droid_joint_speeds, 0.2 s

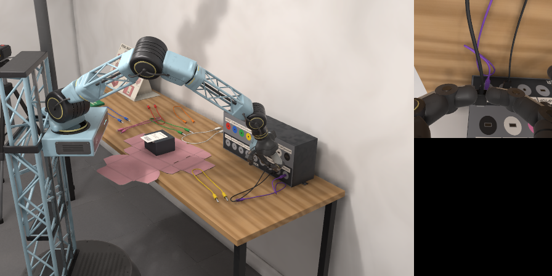R joints 35 55 37 84 -18 34 -129, 898 -97 131, 30 26 -92, -61 80 3, 10, tips 0 -20 158, 30 96 176, 0 14 161, -30 95 176. Torso joints 536. Base. Camera 612 -1929 1112, 1 91 -42, 100 -1 0

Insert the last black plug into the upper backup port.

[-0.04, -0.11, 0.01, 0.09, 0.01, -0.01, 0.09, 1.00, 0.000, 0.000, 0.000, 0.000, 0.000, 0.000, 0.000, 0.000, 0.000, 0.000, 0.000, 0.000, 0.000, 0.000, 0.000, 0.00]
